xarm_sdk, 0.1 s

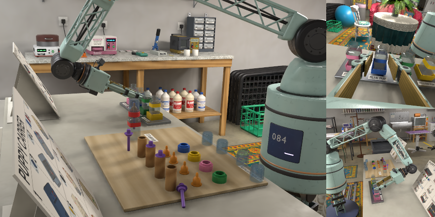R 316 -599 69, -86 27 -43, 30 95 0, 51. Base. Camera 1223 564 418, -65 -71 -26, -74 67 3
arm.set_servo_cartesian([315.8, -599.2, 69.1, 179.7, -64.8, 162.9])
arm.set_gripper_position(245)
base.move(0.0, 0.0, 0.0)

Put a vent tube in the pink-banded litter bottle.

arm.set_servo_cartesian([315.8, -599.2, 78.1, 179.7, -64.8, 162.9])
base.move(0.0, 0.1, 0.0)
